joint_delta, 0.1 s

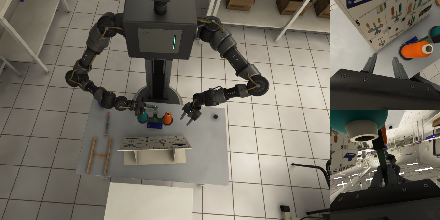R joints 29 40 -62 114 -28 7 39, 379 -13 260, 6 97 -22, -100 6 -1, 15. L joints 82 41 -124 126 -30 -39 -72, 421 179 184, 32 -32 -89, -71 -71 0, 44. Torso joints 843. Base. Camera 871 -4 1388, -40 4 -92, -1 100 5

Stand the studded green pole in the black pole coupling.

R499495492481492493492486 L503499501496497507503500 T498
